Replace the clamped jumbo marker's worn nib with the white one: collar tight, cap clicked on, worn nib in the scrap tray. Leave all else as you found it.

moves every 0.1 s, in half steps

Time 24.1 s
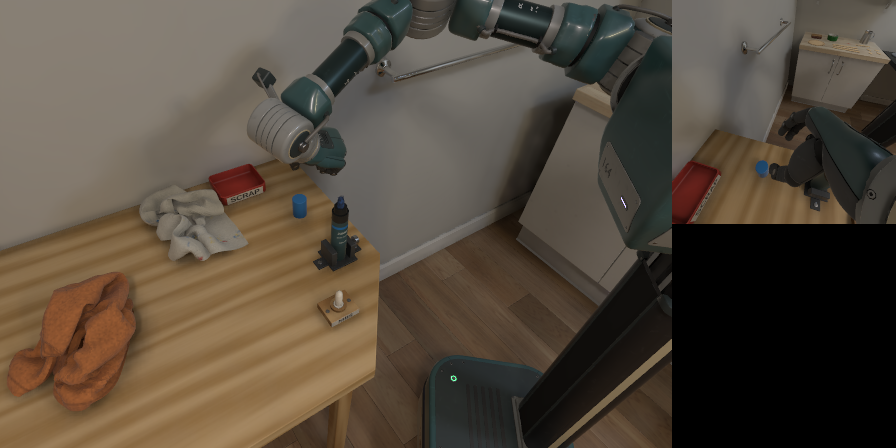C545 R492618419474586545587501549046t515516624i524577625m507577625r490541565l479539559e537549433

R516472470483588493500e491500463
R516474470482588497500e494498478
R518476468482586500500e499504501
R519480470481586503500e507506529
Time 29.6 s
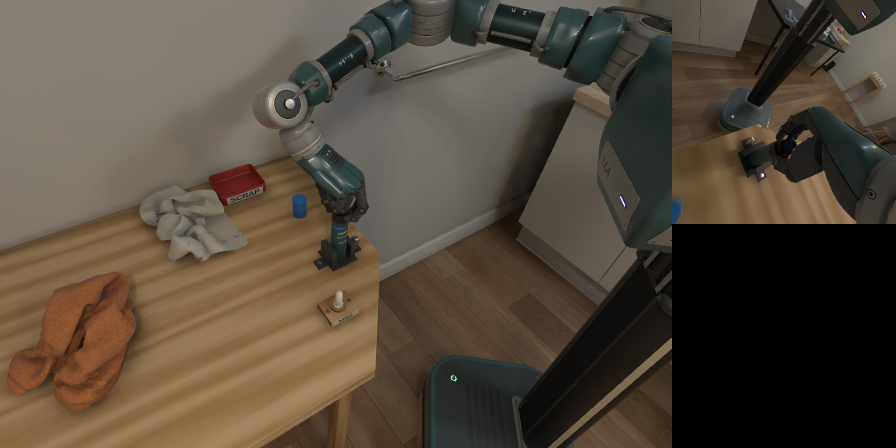C545 R506630397500600500593500465022t516529623i525566625m505566625r489542556l478542551e541558447

R503500495503384500500
R503500495503382500500
R504500496501382501500
R504500496501382501500
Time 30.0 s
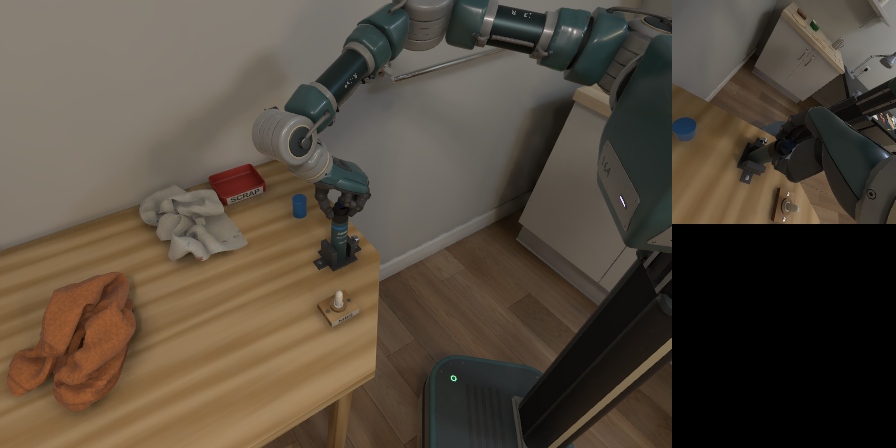C545 R506630397500600499584500554023t516528623i524566625m506566625r490543556l478542551e537555436

R504500496501382501500
R506500498501382501500e503462495
R504500499501384501500
R504500499501384501500
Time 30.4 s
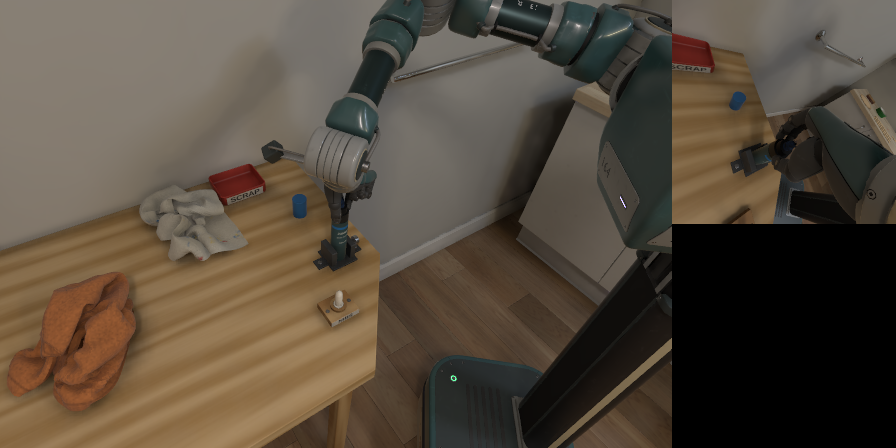C545 R506630396500600500517500599023t516529623i524566625m506567625r490543556l478542551e538548435

R504500499501382501500
R506500500500382500500
R506500500499382501500e536462562
R506500500499382501500
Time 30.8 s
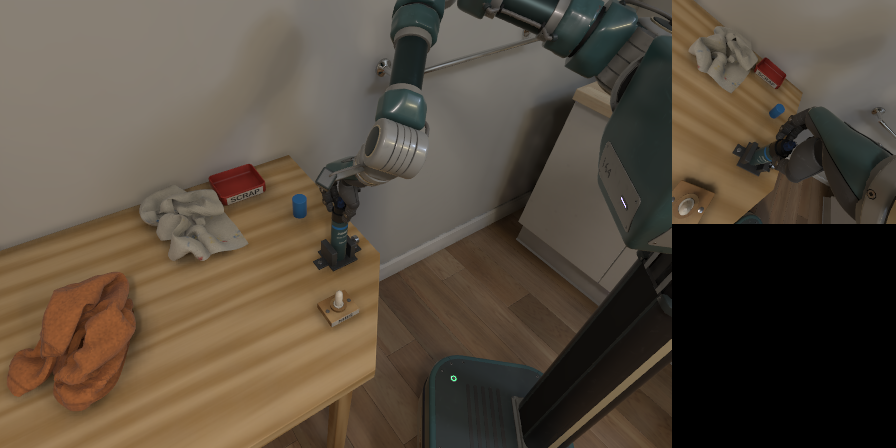C545 R506630396500600500439500579023t515529623i524566625m506567625r490543556l478542551e543540444

R506500500499382501500
R506502500500382500500e563510604
R506500500500382500500e572536612
R506500500499384501500
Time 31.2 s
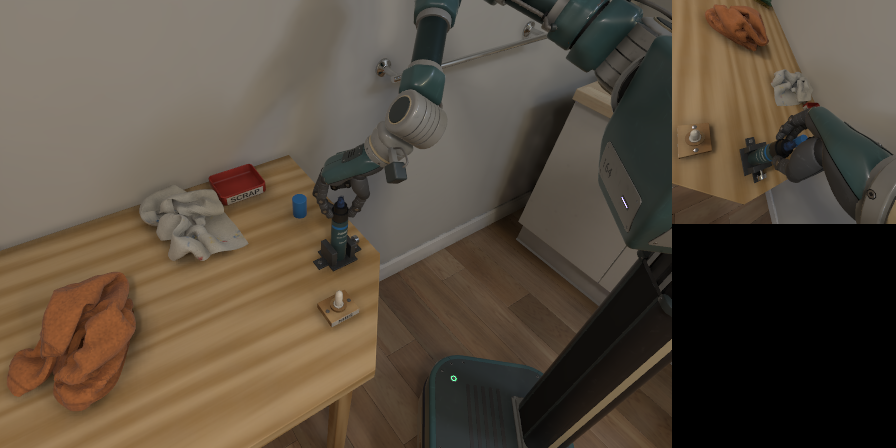C545 R506630397501600501400501508023t514529623i524566625m506567625r490543556l478542551e555541463

R506502500497388500500
R506500500497404500500t501520493i498490497m500489496
R503500500499436501500t500503499i500498499m500498499e519476510
R503500500499466501500t500499500i500501500m500501500e511496509
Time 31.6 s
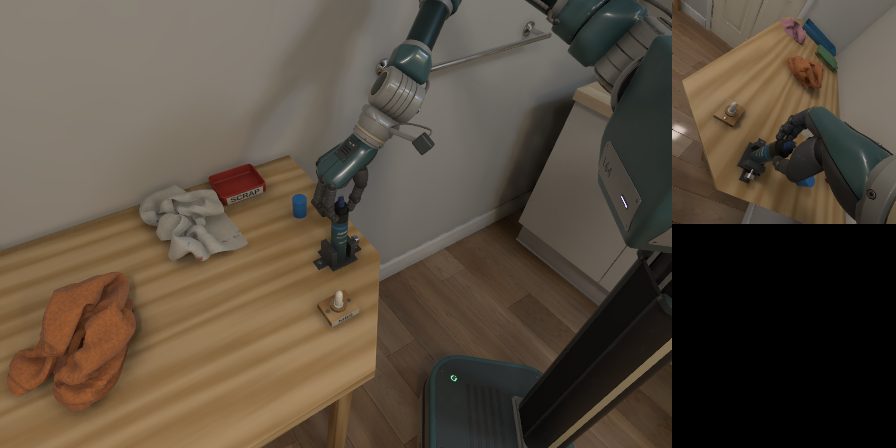C545 R506629397500600501416500446024t515528623i525567625m506568625r490543556l478542551e563537470

Rt500499500i500502500
Rt500498500i500502500m500502500
R503500497t500498500i500502500m500502500
Rt500493500i499506500m500506500r500498502l500499502
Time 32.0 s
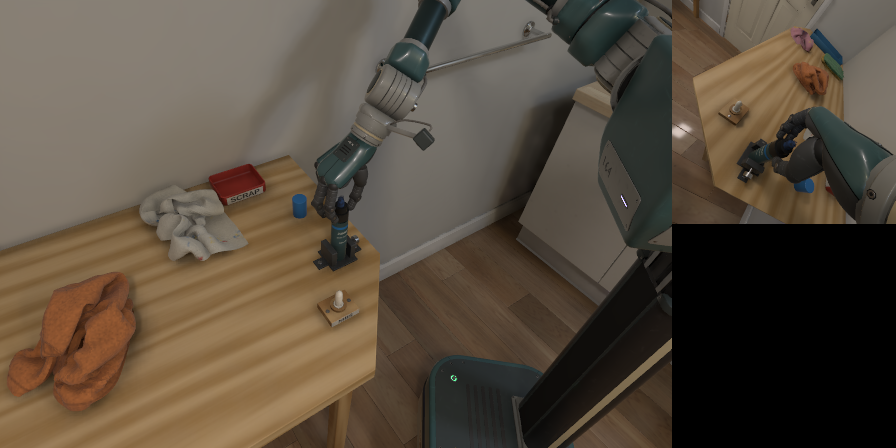C545 R507630397500600500419500441028t515526623i525570625m506570625r490543556l478542551e564538471

Rt500494501i499506500m500506500r500497504l500499503
Ri499503500m500503500r500498507l501498506
R502500496500520500500m500499500l501499504e503534516
R502500496500548500500r500500503
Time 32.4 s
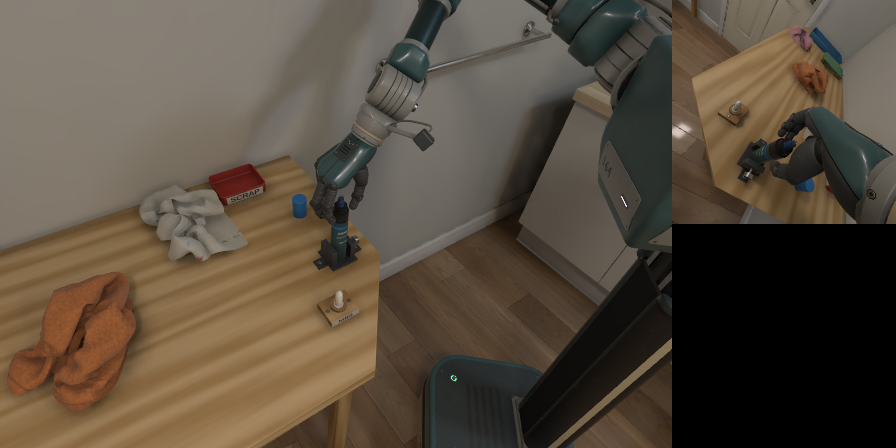C545 R507630397500600500416500445040t515520624i524575625m506575625r490541562l478540556e564540472

R501500499500580500500r500500502l500500502
R500498497501600501500r500500502
R500498494501612501500e440524444
R500500494501614501500r500500502l501500501
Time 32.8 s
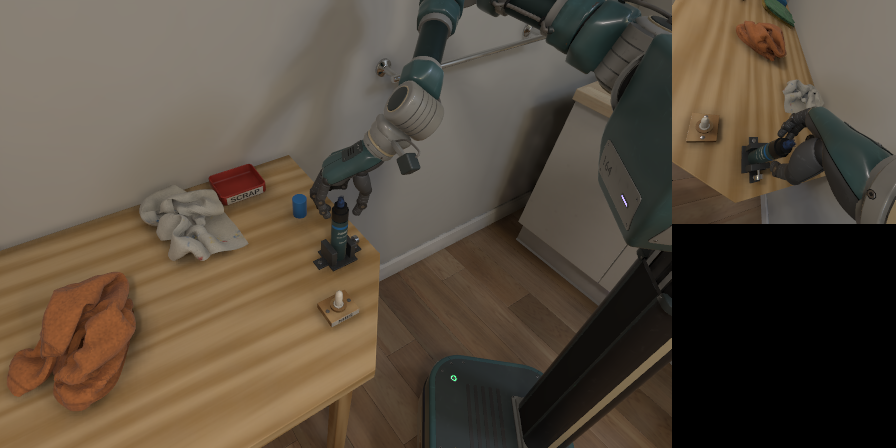C545 R507630397500600500400500498039t515520624i524574625m506574625r490541564l478540558e557549467

R502500496501614501500l501500501
R502500496501614499500e437510414
R503500497501614499500l500499501
R502498496501614499500e455508419
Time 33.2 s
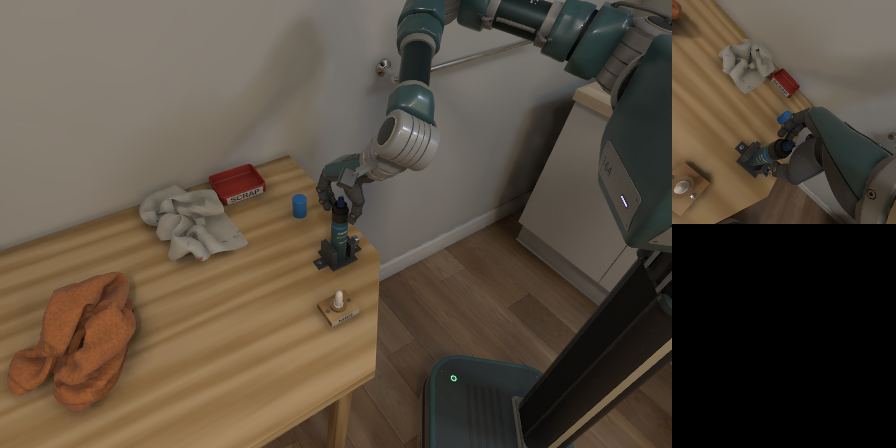C545 R506630397499600499438500578039t515520624i524574625m506574625r490541566l479540559e544552451

R503500497501614499500e464492420
R500498497501614499500e472472423
R500498497501614499500
R500498497500614500500e486518467
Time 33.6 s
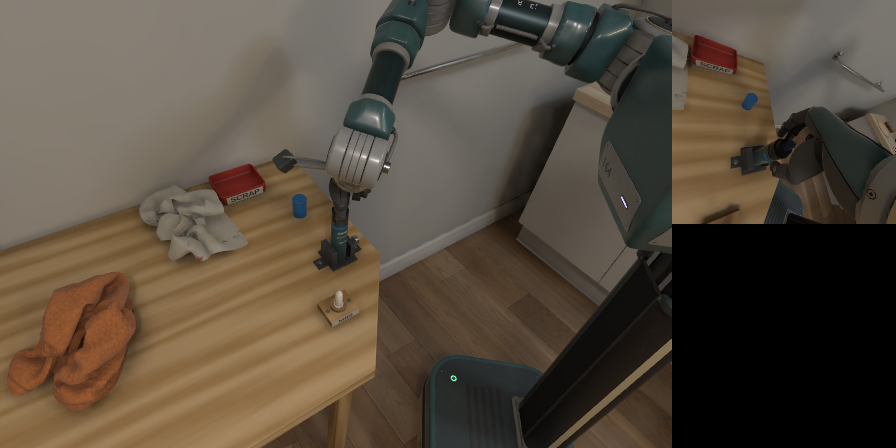C545 R506629396500600500514500599039t515520624i524574625m506574625r490540566l478539559e538550437

R501500499500614500500
R499498499500614500500
R500500497500612500500e501546513
R501500499500612500500
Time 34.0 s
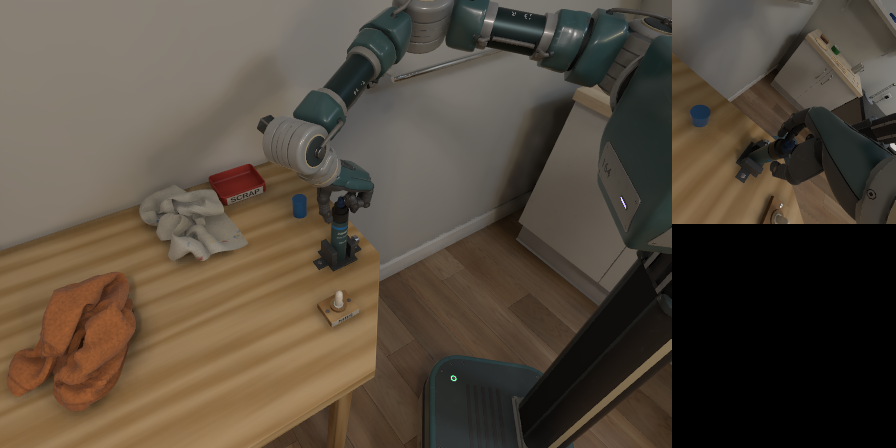C545 R506630396500600500582500557039t515520624i524574625m506574625r490540566l478539559e537558436

R503500500500614500500
R501500499500614500500
R501500499500612500500
R501498499501612501500
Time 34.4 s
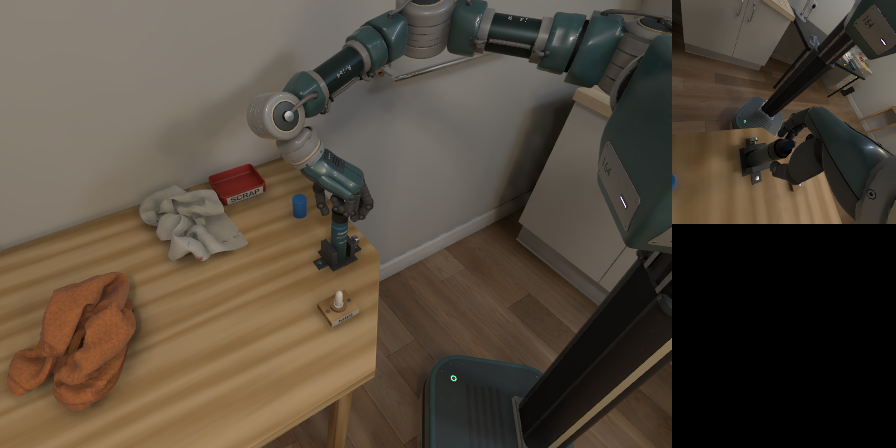C545 R506630396500600500598500479039t515520624i524574625m506574625r490540566l478539559e541563446

R503498500501614501500e545498581
R501498499499614501500
R501500499499614501500
R504500499500612503500
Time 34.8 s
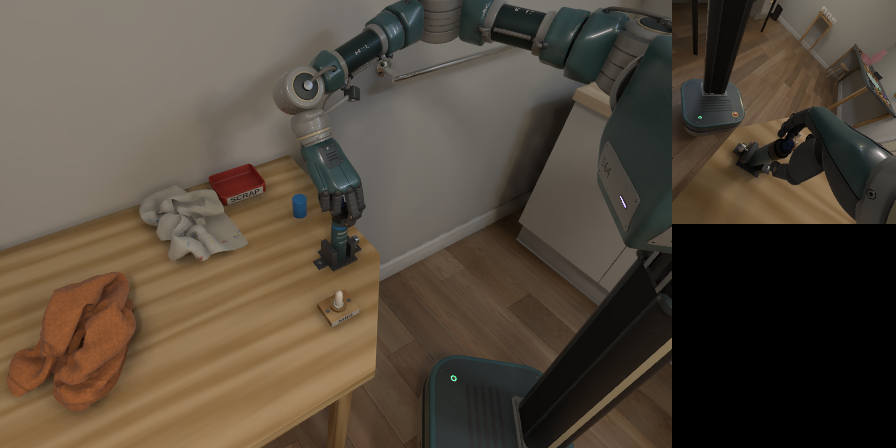C545 R506630397501600501552500414039t515520624i524574625m506574625r490540566l478539559e552562463

R504500499500610503500
R503498497500608503500t500501500m500499500
R504498496499598501500t500505500i500496500m500495500e546448537
R504498496500580503500
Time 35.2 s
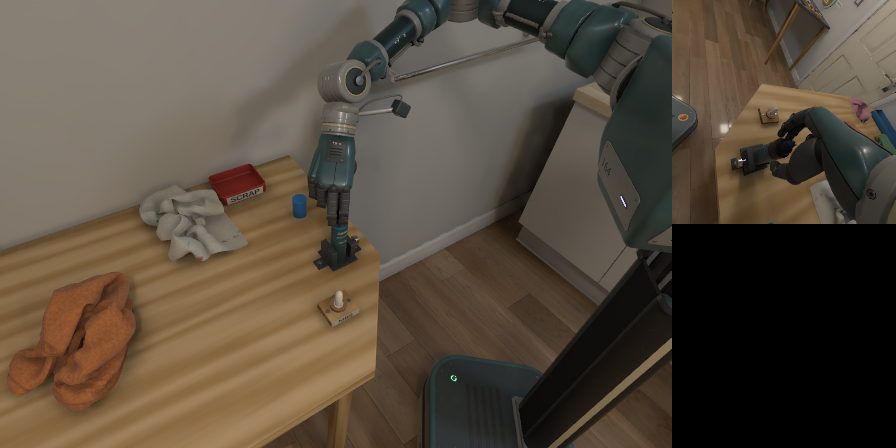C545 R506630397501600501478501402037t515521624i524573625m506572625r490540566l478539559e563555474

R504498496500550503500t500505500i500496500m500495500
R504498496499522501500t500504500i500496500m500495500
R503500497t500504500i500496500
Rt501499500i500496500m501500500
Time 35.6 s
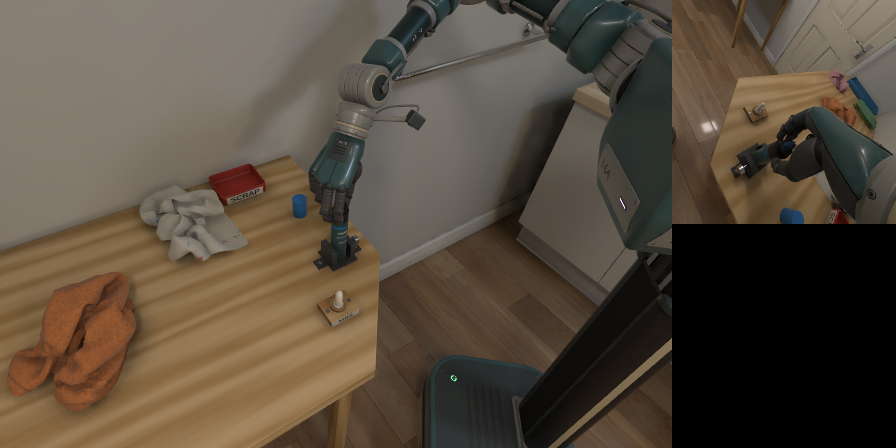C545 R506630397500600500456500410027t515525625i524568625m506567626r490540566l478539559e565549475

R503500497501498499500i500498500
R503500497501474499500t501511497i499496499m500495498e498542507
R501500499501442501500t502524493i498490497m499488496r500500497l501501498
R500500500500412500500t503531489i498487496m499485494
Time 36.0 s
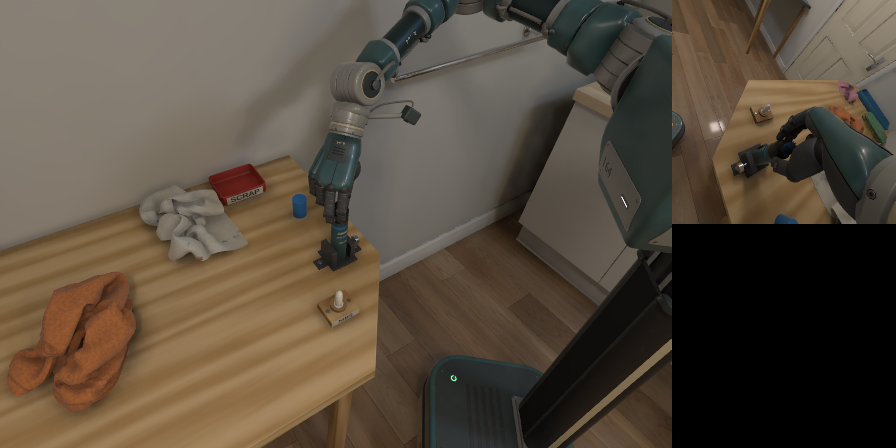C545 R506630397500600501474500403025t516527624i523567625m507567625r490540565l478539559e564555475

R500500497500394500500t501524492i499488496m499487495r500500497l501501497
R499500496500386500500t500524492i499487496m499486495r500500497l501500498
R499498496500384500500i498488497l500500498
R500500494501382499500t500523492i498489497m500487495r500500497l500500498
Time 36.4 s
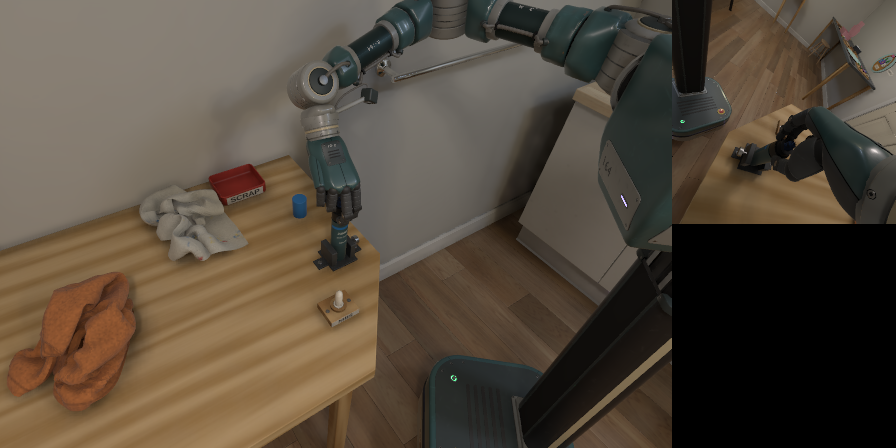C545 R506630397500600500549500413024t517528624i524566625m505566625r490540561l479540556e553563464

R500500494501382499500t499523492l500500498
R500500494501382501500r500501497l500501498e443488409
R502500496501384501500
R502500496503384500500m500488496r500501497l500501498
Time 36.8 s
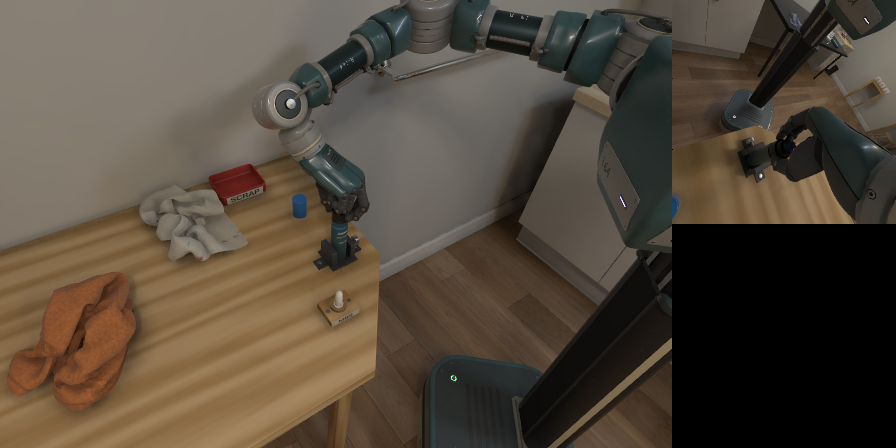C545 R506630397499600499598500478024t517527624i524566625m506566625r490541559l478541553e542562447

R502500496503382500500e470468427
R503500495503382500500e480450438
R504500496501382501500t498523493i498490497r500501499l500501499
R504500496501382501500e493460468
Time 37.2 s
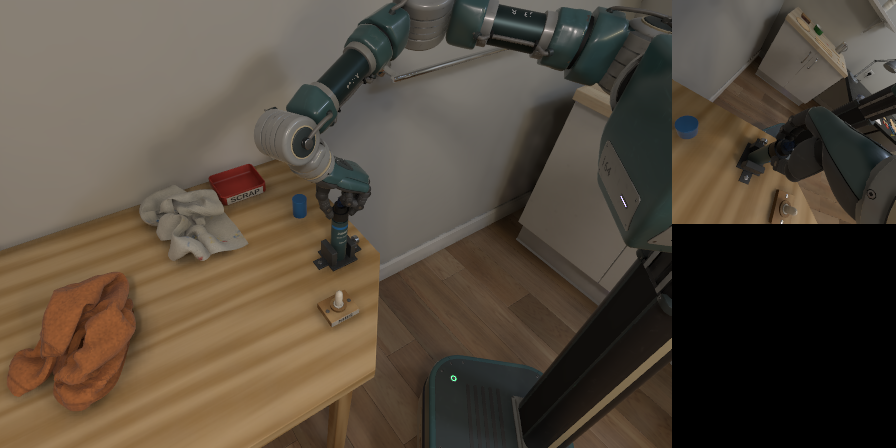C545 R506629397500600499582500557024t517527624i524566625m507566625r490542557l478541552e537554436

R503500497501382501500
R504500496503384500500t497523492i499490497r500501499
R506500498501384501500
R504500499501382501500
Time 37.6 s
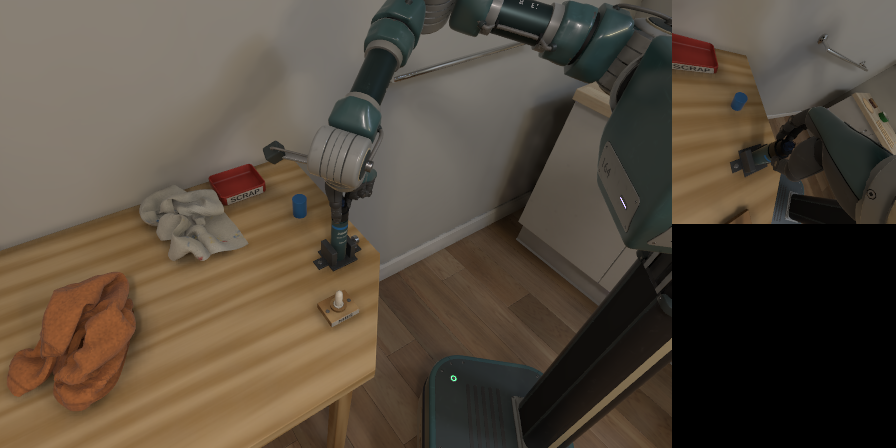C545 R506629396500600500513500599024t516527624i524566625m507567625r490543556l478542551e538547435

R504500499500382500500
R504500499500382500500e528478556
R506500500500382500500
R506500500501382501500
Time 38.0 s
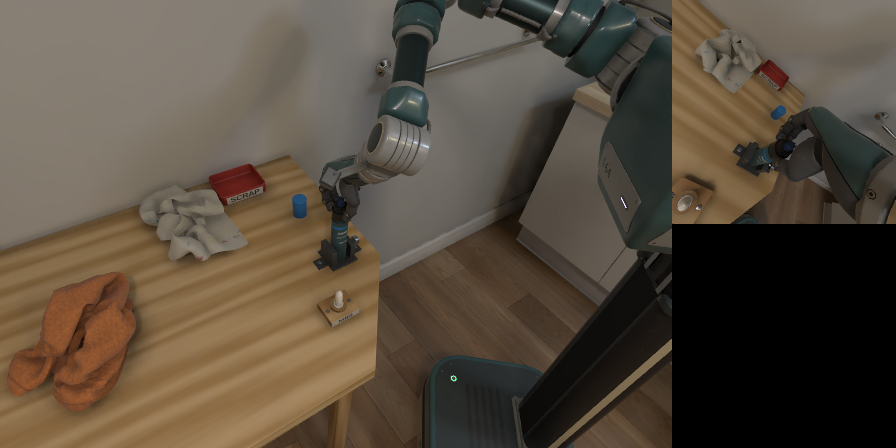C545 R506629396501600500435500576024t515527624i524566625m507567625r490543556l478542551e544541446

R506500500500384500500
R506500500499384501500e564500593
R506500500499382501500e572522599
R506500500499384501500
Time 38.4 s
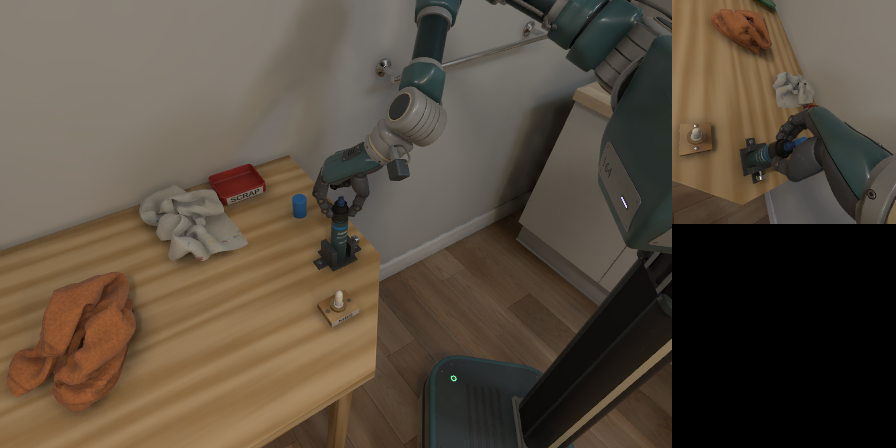C545 R506629397500600501400500504024t514528624i524566625m507567626r490543556l478542551e556541464

R506502500499388499500
R503500500500410500500t500511498i499495499m500493498
R500498500499444501500t500499500i500499500m500499500e516484510
R500500500499472501500t500499500i500501500m500501500
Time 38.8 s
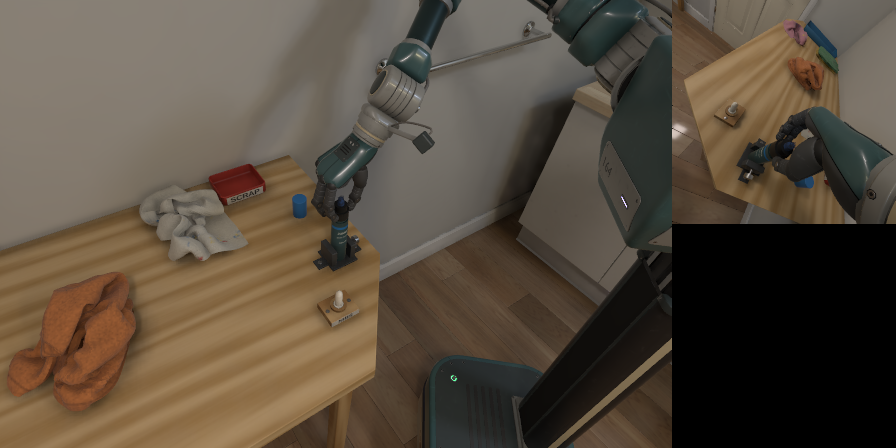C545 R506629397500600501417501445025t515527624i525567625m507568626r490543556l478542551e563537470

R503500500t500499500i500502500
Rt500499500i500502500m500502500
Rt500498500i500502500m500502500
Rt500495500i499506500m500505500r500499504l501498502
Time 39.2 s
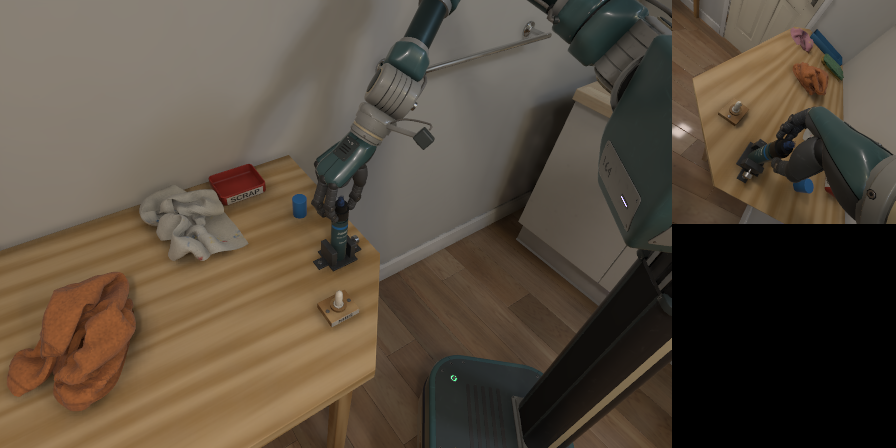C545 R506629397500600500419500441030t515525624i525570625m507571626r490543556l478542551e564537470

R503500497500502500500t500495500l500499503
R502500496500522500500i499503500m500503499r500498507l501498505e503536516
R502500496500548500500m500500499l500499503
R503500497500578500500r500500504
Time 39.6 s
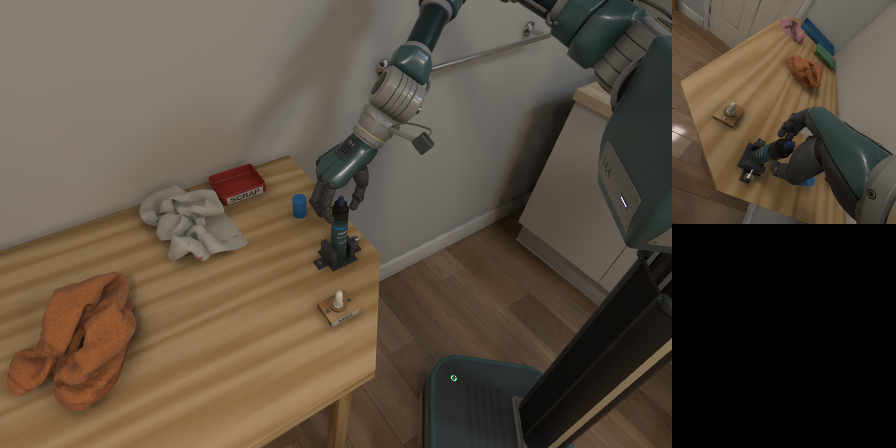C545 R507629397500600500411501455039t515520624i524574625m507574625r490541562l478540556e564543472

R502498496500600500500r500500502l500500502
R500498494501610501500r500500502
R500498494501614501500
R502500496501614501500r500500502l500500502e433516421
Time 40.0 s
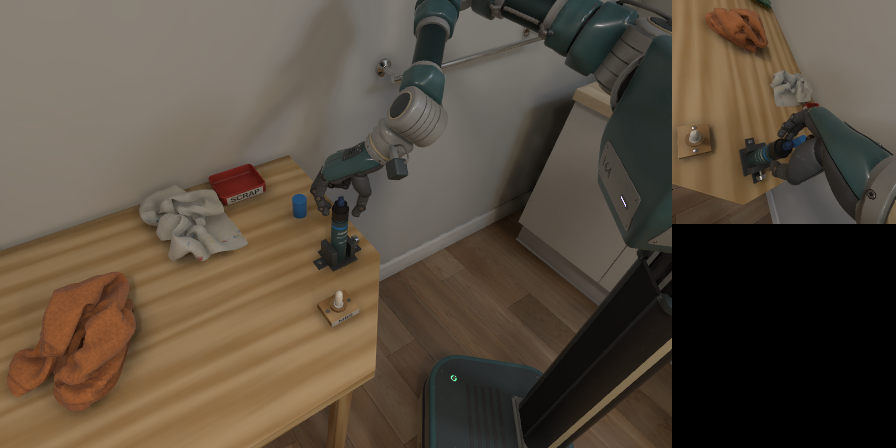C545 R506629397500600500404500528039t515520624i524574625m507574625r490541565l478540558e553550464

R503500497501614499500e437504411
R503500497501614499500
R502498496501614499500r500499500e455510419
R503500497501614499500l501499501e463494418
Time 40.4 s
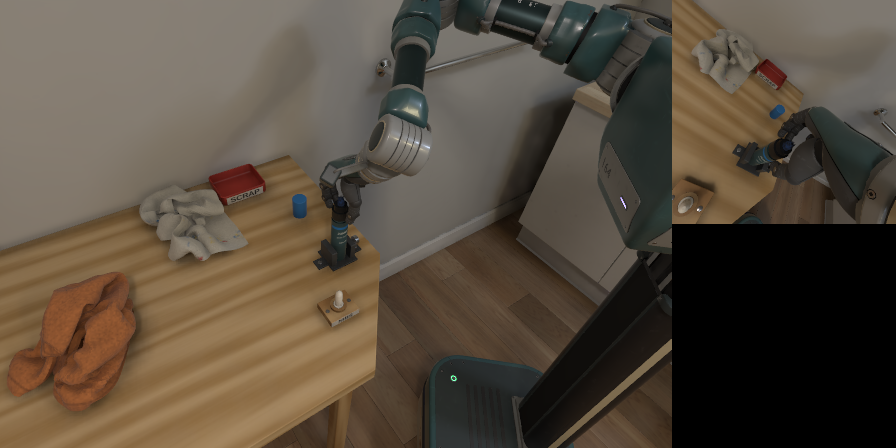C545 R507629397500600499455500589039t515520624i524574625m507574625r490541566l478540559e542552447

R500498497501614499500e471474422
R500498497501614499500
R500500497500614500500e485520465
R501500499500614500500
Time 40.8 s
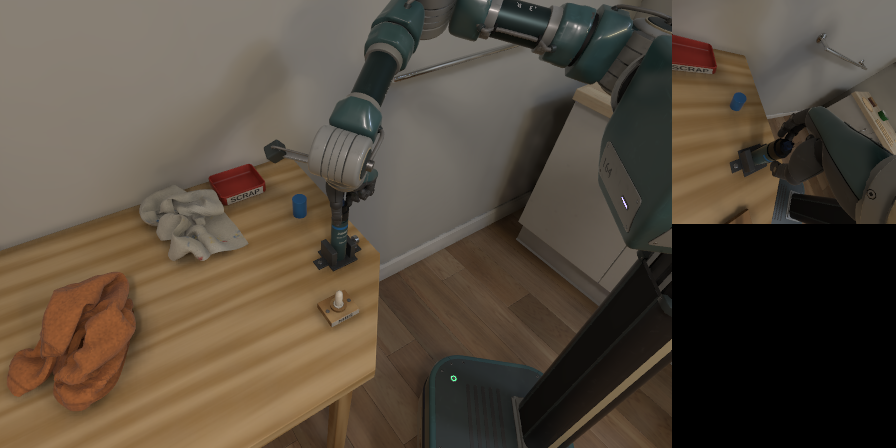C545 R507629396500600500534500594039t515520624i524574625m507574625r490540566l479539560e537551436

R500498497500614500500
R500498497500612500500e499546511
R500500497500612500500
R503500500500614500500
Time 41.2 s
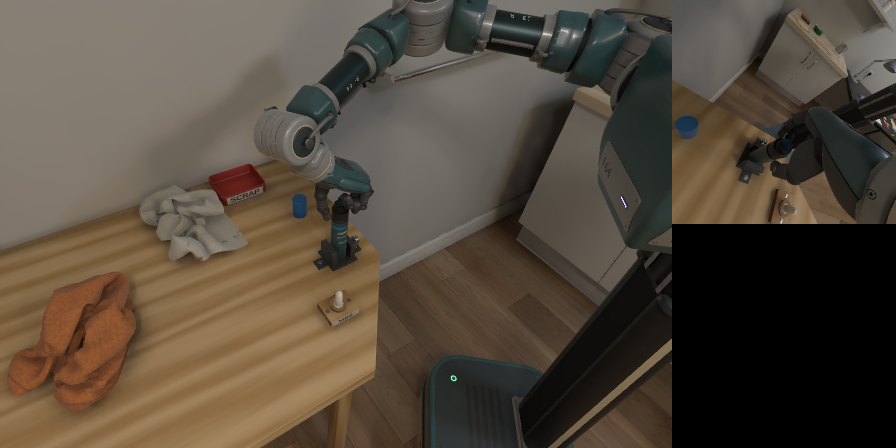C545 R506629396500600500587500549039t515520624i524574625m507574625r490540566l479539560e538559438

R503500500500614500500
R503498500500612500500
R501498499501612501500e533504570
R501498499500614503500
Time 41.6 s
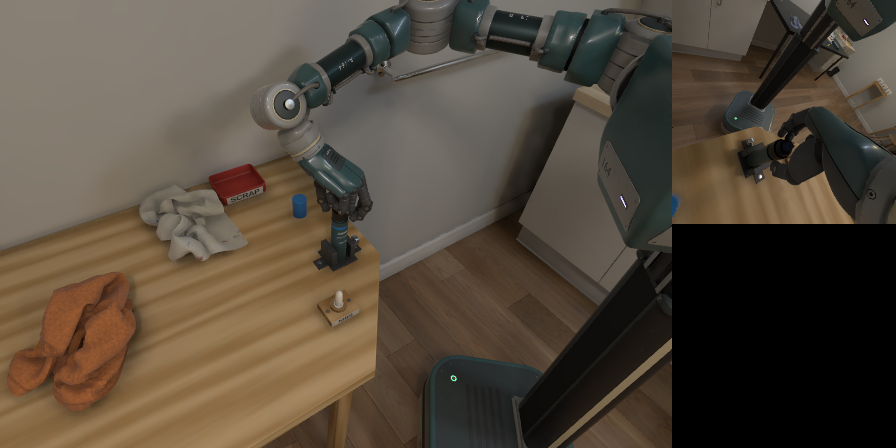C545 R506629397500600501592500460039t515520624i524574625m507574625r490540566l479539560e543562450

R501500499499614501500
R503500500499614501500
R501498499499612501500
R503498497500610503500e562474568
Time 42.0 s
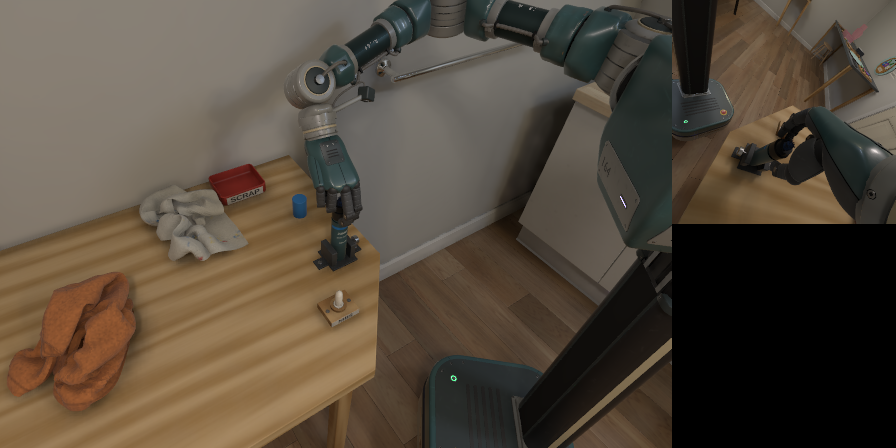C545 R506629397500600500533500406039t515520624i524574625m507574625r490540566l479539560e555561467

R503498497501608501500
R504498496500596503500
R506500498500580503500
R504498496499552501500
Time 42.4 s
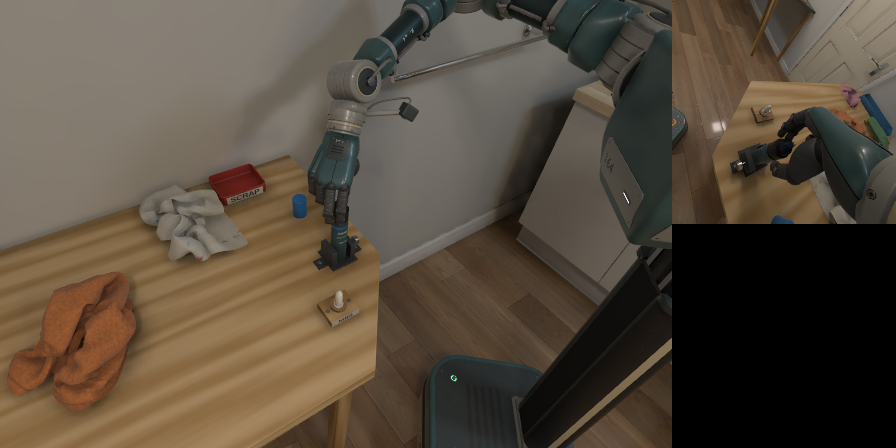C545 R506629397500600501466501406038t515520624i524574625m507574625r490540566l479539560e564551475

Re506474498
hold
R503500497500500500500t500501500i500499500
Rt500504500i500495500m500496500
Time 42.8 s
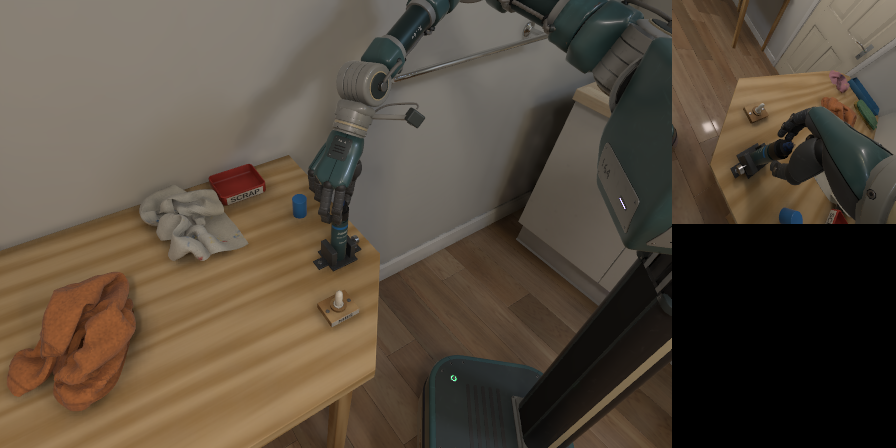C545 R506629397500600500456500410038t515520624i524574625m507574625r490540566l479539560e565548474

hold
Rt500504500i500495500m500496500
Rt500504500i500495500m500496500
Ri500495500m500496500
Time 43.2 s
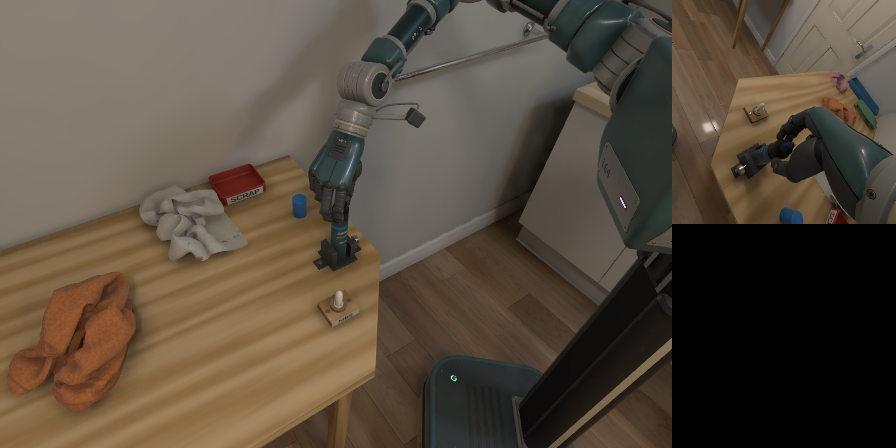C545 R506629397500600500456500410027t515525624i524567626m507568625r490540566l479539560e565548474

Rt500504500i500499500m500496500
Rt500501500i500499500m500499500
Rt501511497i499495498m500496498r500501498l500501498
Rt502520494i499490497m499492497r500500497l501500497
Rt502517495i499491497m499493497
Ri499491498m499492498r500500497l501500497
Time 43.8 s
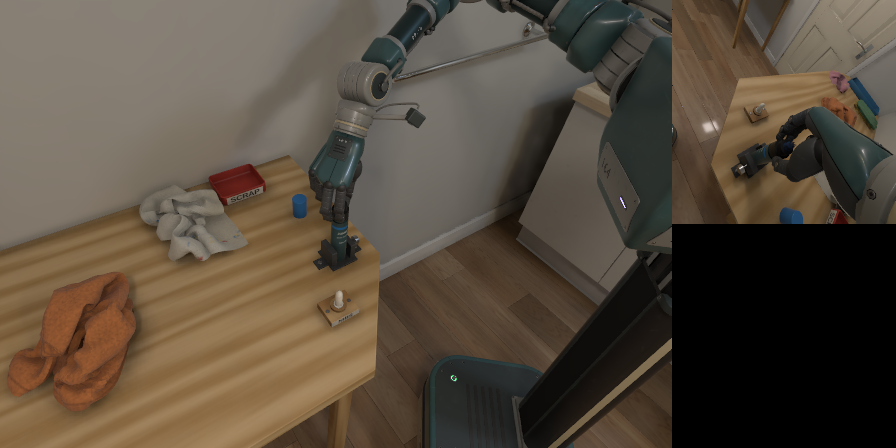C545 R506629397500600500457500410024t515527624i524566625m506567625r491540563l479539557e565548474

Rr500500497
Rl500500497
Rr500500497l500500498
R501498499
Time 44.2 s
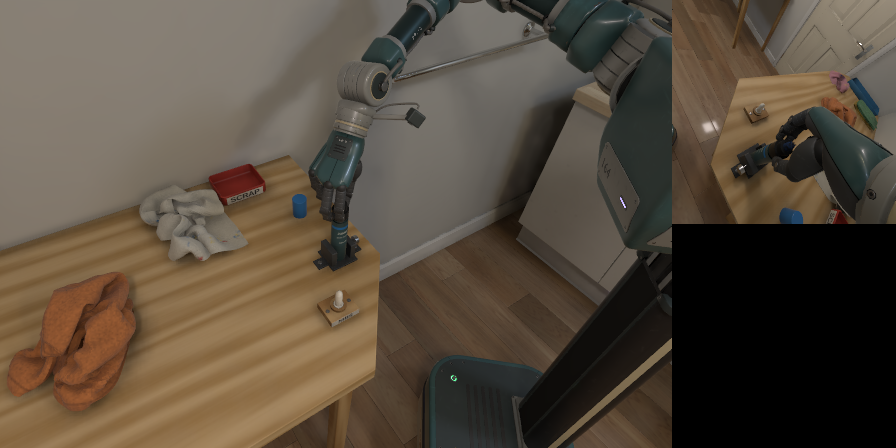C545 R506629397500600500457500410024t515527624i524566625m506567625r491540560l479539554e565548474

R501498499501482501500r500501497l500501498
R500498497501454501500
R500500497501426499500
R500500497501406499500t500515496r499501499l500501499
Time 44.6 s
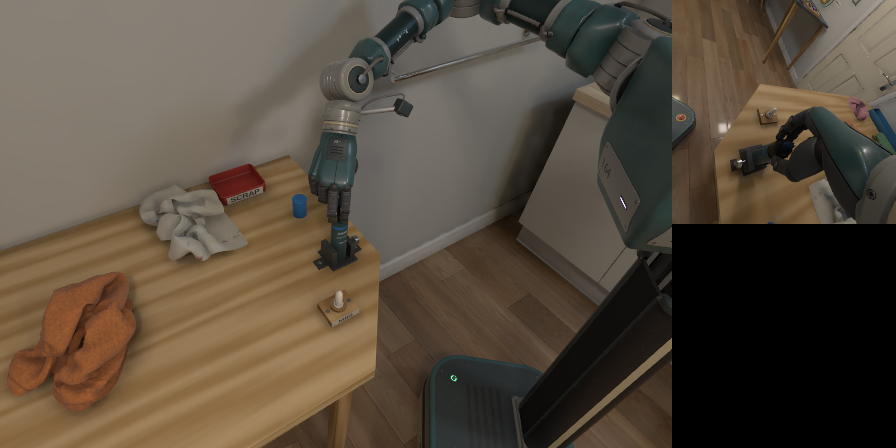C545 R506629397500600501493501400024t516527624i524566625m506567625r491541558l479540552e563555474

R500498497500392500500t500517495i498490497m500493497r499501499l500501499
R502498496500386500500t500519495i498489497m500492497
R502500496500386500500t500521493i498488496m500491496r500501499l500501499
R502498496500386500500t500523493i498487496m500490496
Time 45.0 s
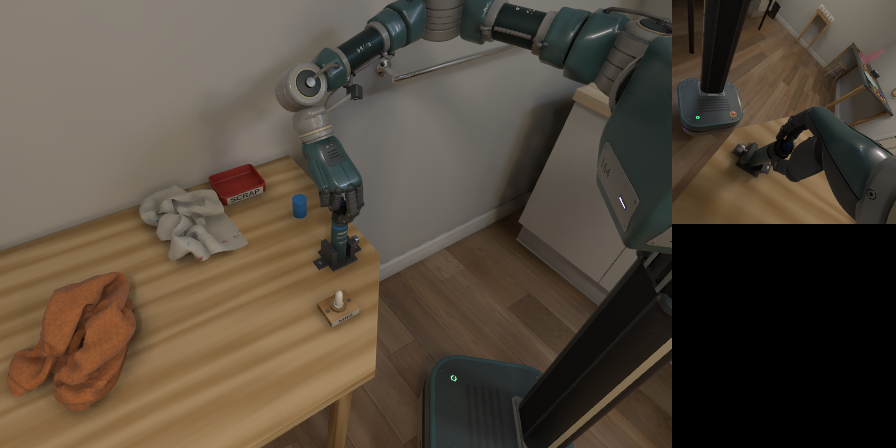C545 R506629397500600499567500425024t516527624i524566625m506566625r490542557l478542551e551562462

R502498496501386501500r500501499
R502498496503384500500r500501499
R502498496503384500500e457486415
R502500496503386500500
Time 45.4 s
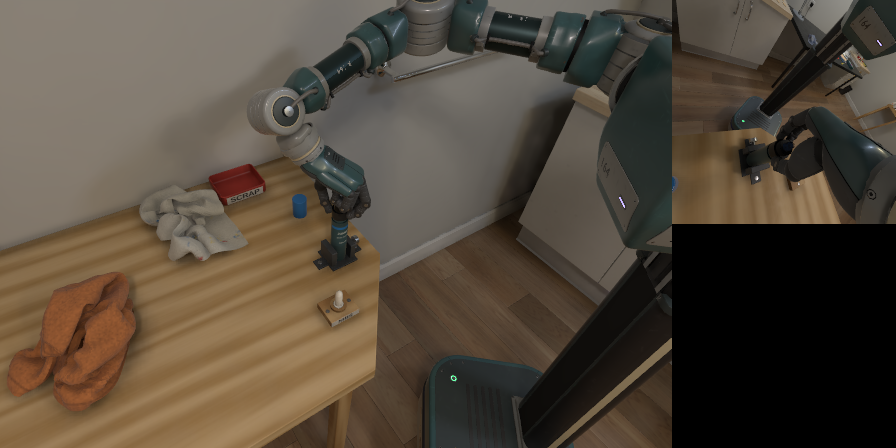C545 R506629397501600499600499498024t516527624i523566625m506566625r490543556l478542551e541562445

R502500496503386503500e476454433
R503500497503384503500e484440442
R503498497501384501500t498523493m500491497e490446455
R503500497503384500500
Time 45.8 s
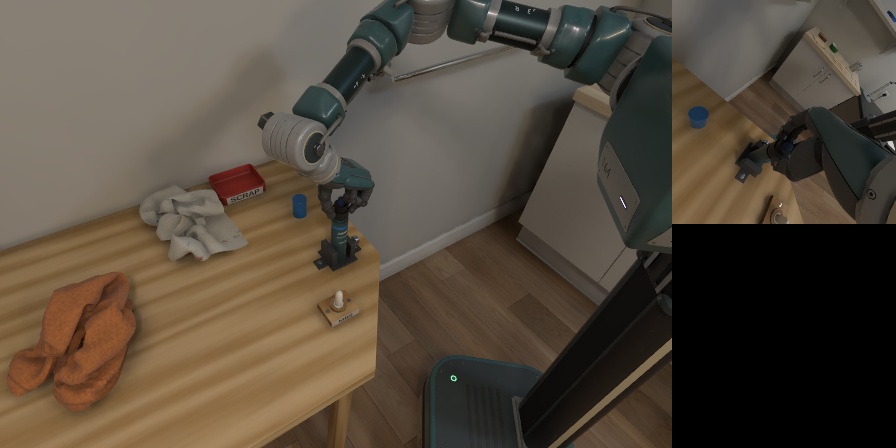C545 R506629396500600499571500571024t516527624i523566625m506566625r490543556l478542551e537552434

R503500497501384501500
R504500499501384501500e507462502
R504500499501386501500
R504500499500386500500
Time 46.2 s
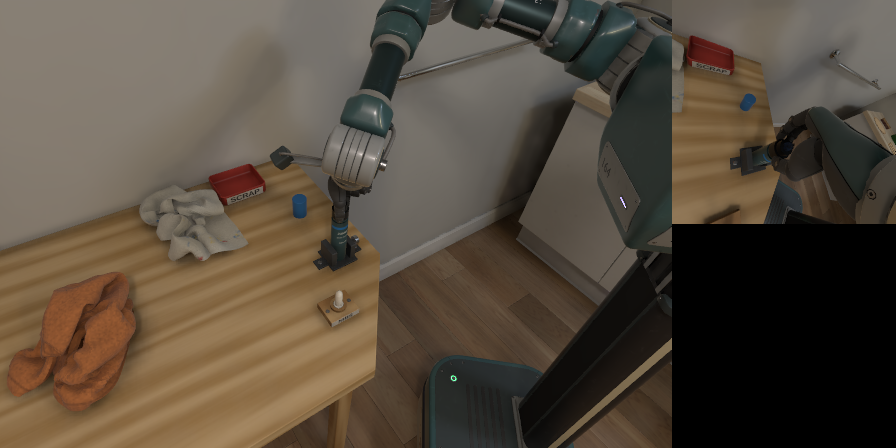C545 R506628396500600500497500600024t515527624i523566625m506566625r490543556l478542551e538544435

R504500499500384500500e524478551
R504500499499384501500
R504500499499384501500
R506500500500384500500
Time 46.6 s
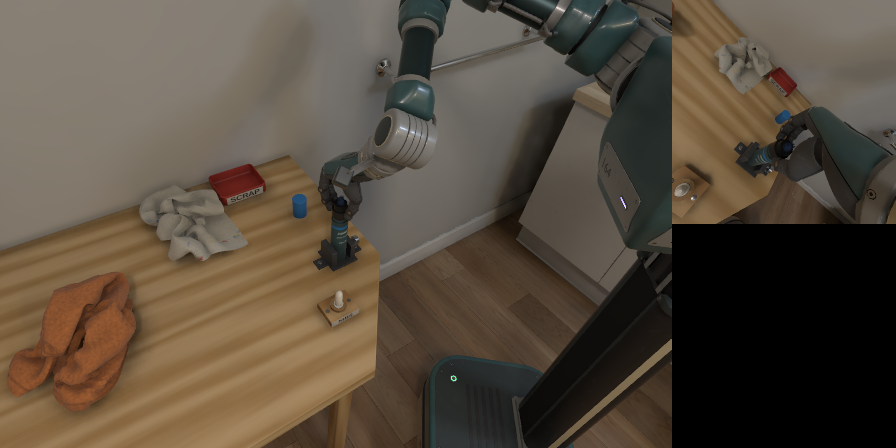C545 R506628397501600500432500574024t515527624i523566625m506566625r490543556l478542551e544539446

R506500500500384500500
R506500498499384501500e565512600
R504500499499384501500e570522601
R506500500499384501500
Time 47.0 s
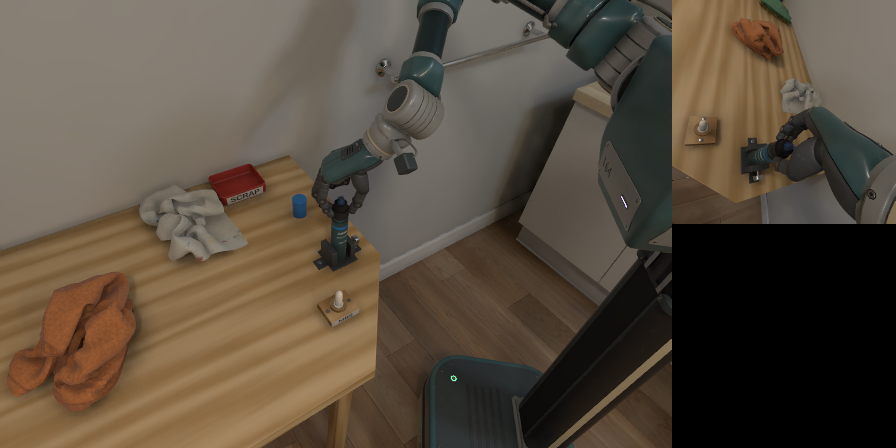C545 R506628397501600501400501501024t513528624i524566625m506567625r490543556l478542551e557540464

R506498500499396501500e554494551
R504496499497414500500e536496532
R503494500497442500500t501521493m500488495e524508524
R501492499497472503500
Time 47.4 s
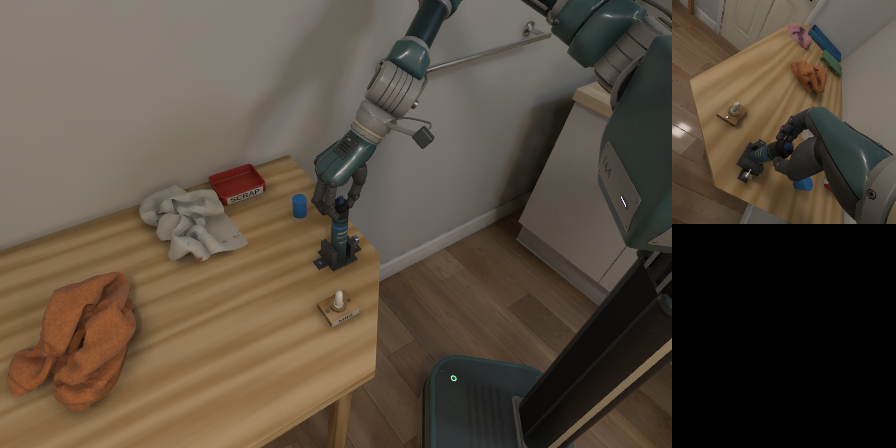C545 R506628397501600501419501442024t513528624i524566625m506567625r490543556l478542551e564540472

hold
hold
hold
hold
Rt503522493
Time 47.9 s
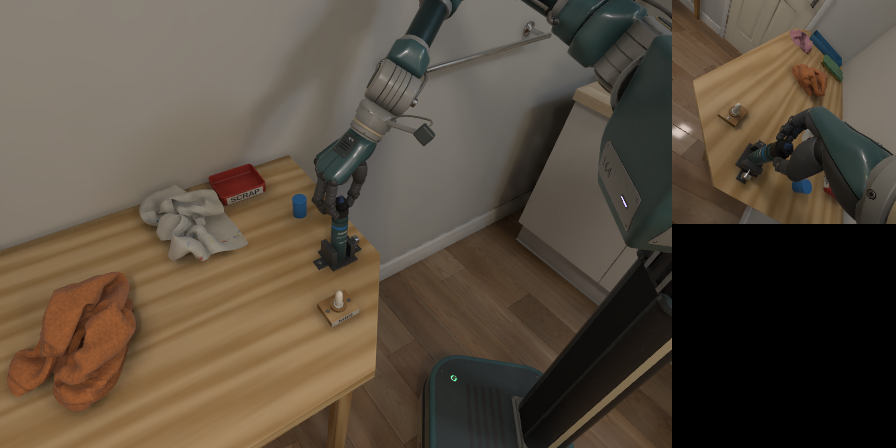C545 R506627397500600500419500441024t513528624i524566625m506567625r490543556l478542551e565540473

hold
hold
hold
R503488497e505504506
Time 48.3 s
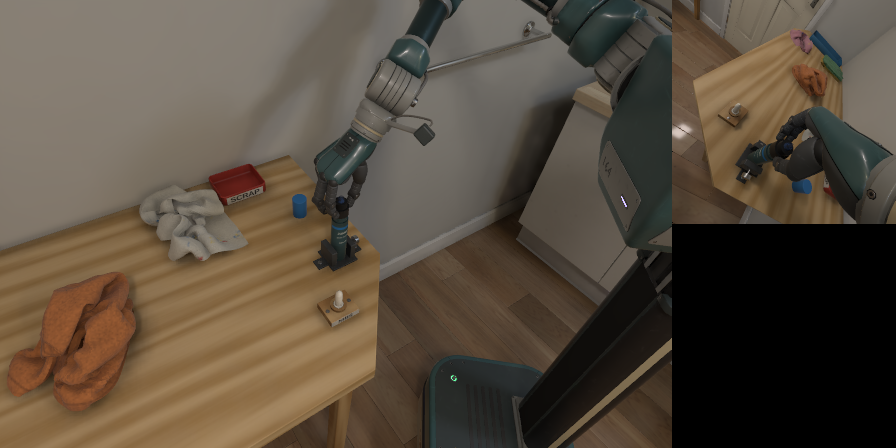C545 R506627397500600500419500441024t513528624i524566625m506567625r490543556l478542551e565540473

R503476497t503521493i498488497m500489496e509502508
R503468497e513502512
R503464497t503520494i499489497m500490496e514496509
R501462499
